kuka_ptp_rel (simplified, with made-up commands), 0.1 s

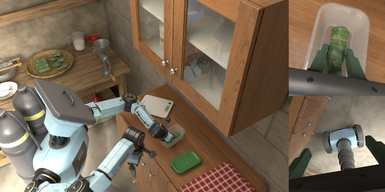R joints 124 11 -95 82 -57 96 -109, 407 -1 288, 0 0 -100, 0 -100 0, 110. L joints 58 55 -63 108 35 -102 97, 496 395 33, 35 51 -78, 83 -57 0, 36. Torso joints 225. Camera 681 -678 1402, -22 69 -68, 96 26 -5

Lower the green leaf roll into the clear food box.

R: PTP_REL {A1 0.02, A2 0.06, A3 0.01, A4 0.09, A5 0.01, A6 -0.02, A7 0.03}
L: PTP_REL {A1 0.01, A2 0.00, A3 0.00, A4 0.06, A5 0.00, A6 -0.05, A7 0.03}
L: GRIP(42.6)
